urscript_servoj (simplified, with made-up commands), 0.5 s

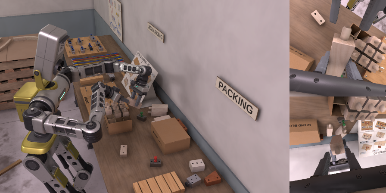R joints 86 13 -77 114 -131 73 -121, 429 123 259, 55 55 -63, -69 72 2, 40. L joints 89 36 -78 73 -70 105 -94, 480 174 205, -30 -27 -92, -69 72 1, 40. Torso joints 408. Base. Camera 670 -1253 1136, -7 85 -53, 100 9 0
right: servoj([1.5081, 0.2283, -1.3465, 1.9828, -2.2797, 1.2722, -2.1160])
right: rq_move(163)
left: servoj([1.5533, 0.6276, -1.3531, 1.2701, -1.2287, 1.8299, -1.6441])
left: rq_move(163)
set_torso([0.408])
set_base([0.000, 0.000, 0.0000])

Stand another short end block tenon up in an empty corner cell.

right: servoj([1.4863, 0.1960, -1.3752, 1.9166, -2.3133, 1.2309, -2.1308])
right: rq_move(242)
left: rq_move(187)
set_base([0.000, 0.000, 0.0002])
